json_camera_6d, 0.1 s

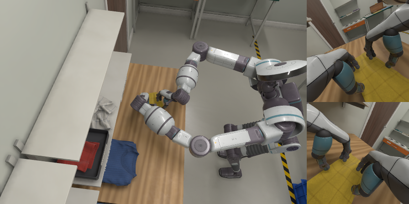R 57 10 1681, -25 58 78, -42 -79 45, 55, tips 21 20 153, 30 96 154, 5 96 155. L -49 27 1659, 10 53 84, 2 85 -53, 56, tips 21 -20 153, 30 -96 155, 6 -96 155. Base. Camera 2194, 7 -58 -81
{"right": {"position": [0.057, 0.010, 1.681], "rotation": [-0.873, 0.213, -0.439, -0.420, -0.787, 0.453], "gripper": 0.055, "thumb": [0.021, 0.020, 0.153], "index": [0.030, 0.096, 0.154], "middle": [0.005, 0.096, 0.155]}, "left": {"position": [-0.049, 0.027, 1.659], "rotation": [0.995, -0.072, -0.072, 0.022, 0.845, -0.534], "gripper": 0.056, "thumb": [0.021, -0.020, 0.153], "index": [0.030, -0.096, 0.155], "middle": [0.006, -0.096, 0.155]}, "base": [0.000, 0.000, 0.000]}

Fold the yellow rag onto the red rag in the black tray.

{"right": {"position": [0.057, 0.011, 1.683], "rotation": [-0.873, 0.213, -0.439, -0.420, -0.787, 0.453], "gripper": 0.056, "thumb": [0.021, 0.020, 0.153], "index": [0.030, 0.095, 0.154], "middle": [0.005, 0.096, 0.155]}, "left": {"position": [-0.049, 0.028, 1.661], "rotation": [0.995, -0.072, -0.072, 0.023, 0.845, -0.534], "gripper": 0.056, "thumb": [0.021, -0.020, 0.153], "index": [0.030, -0.096, 0.155], "middle": [0.006, -0.096, 0.155]}, "base": [0.000, 0.000, 0.000]}
